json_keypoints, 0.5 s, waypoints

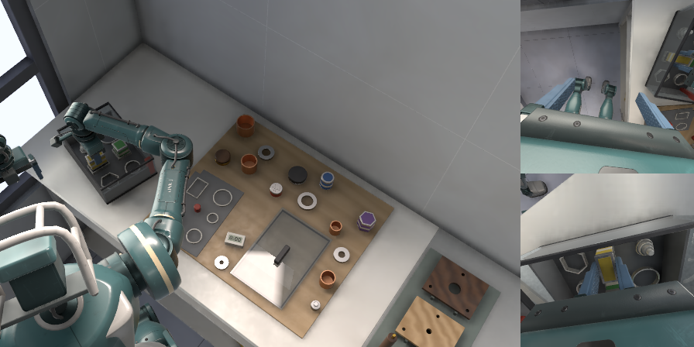R 543 -268 861, 0 0 -100, 100 5 0, 28. L 463 -41 1028, 0 0 -100, 0 -100 0, 110. Base. Camera -497 -93 2386, 40 -31 -86, -58 -81 3
{"right": {"points": [543.3, -268.0, 981.3, 519.6, -269.4, 861.3, 567.2, -267.0, 861.3]}, "left": {"points": [462.9, -41.5, 1147.8, 462.9, -106.5, 1027.9, 462.9, 23.5, 1027.8]}, "base": [0.0, 0.0, 0.000]}

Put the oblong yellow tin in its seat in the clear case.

{"right": {"points": [543.3, -268.0, 974.4, 521.0, -269.4, 854.4, 565.7, -267.1, 854.5]}, "base": [0.0, 0.2, 0.000]}
